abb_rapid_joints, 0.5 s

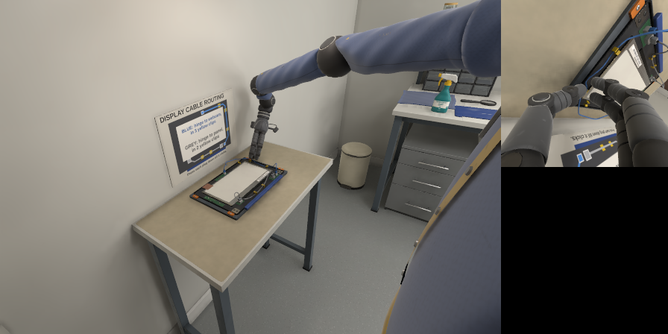R joints 80 28 -124 26 -67 61 -37, 936 -446 863, -13 53 -84, -64 61 47, 6, tips 0 -8 174, 15 21 178, -15 20 178. Torso joints 829. Base. Camera 164 329 1468, 61 -59 -52, -72 -70 -5
MoveAbsJ [80.5,27.5,-123.9,26.5,-67.0,61.3,-36.8], vmax, fine, tool0;
g_MoveTo 5.9;
Set_thumb [0.0,-7.8,174.4];
Set_index [15.2,20.9,178.2];
Set_middle [-15.2,20.4,178.4];
Set_torso [828.8];
Set_base [0.0,0.0,0.0];

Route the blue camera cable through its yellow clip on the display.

MoveAbsJ [79.8,27.0,-124.4,25.8,-66.1,61.8,-36.3], vmax, fine, tool0;
g_MoveTo 5.8;
Set_thumb [0.0,-7.6,174.4];
Set_index [15.2,20.8,178.2];
Set_middle [-15.2,20.5,178.4];
